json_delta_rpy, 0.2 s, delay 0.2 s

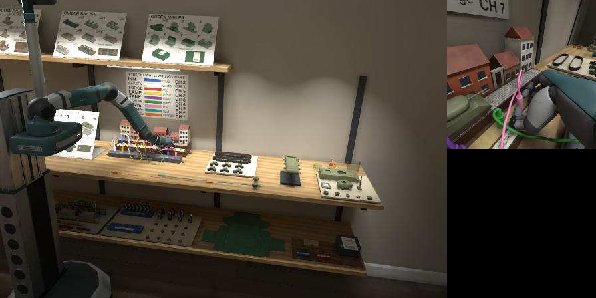R 430 651 42, -16 63 -76, 94 32 7, 13, tips 18 27 107, 17 67 107, 7 44 75. Base. Camera 1079 -1374 822, -12 93 -35, 99 15 4

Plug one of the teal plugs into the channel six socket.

{"arm": {"position": {"x": 0.9, "y": -4.9, "z": 33.6}, "grip": 0.13}}
